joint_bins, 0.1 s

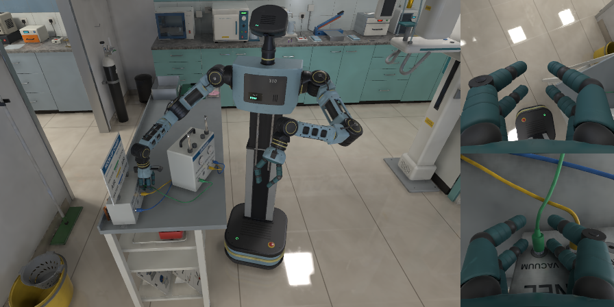R joints 8 49 -7 64 51 -76 -27, 404 -538 916, 0 -1 -100, 98 21 0, 26, tips 19 -21 131, 19 21 131, -19 21 131, -19 -21 131. L joints 59 34 -58 108 -133 81 -35, 557 68 1200, 53 -24 -81, -17 -97 17, 25, tips 19 21 131, 19 -21 131, -19 -21 131, -19 20 132. Torso joints 915. Base. Camera 1362 124 1928, -78 -18 -60, -22 97 -1

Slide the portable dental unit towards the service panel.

124 130 130 136 129 125 132 59 128 128 128 128 128 128 128 128 128 128 128 128 128 125 128 128 126 130 134 72 128 132 128 128 124 128 128 124 128 128 133 128 128 128 128 128
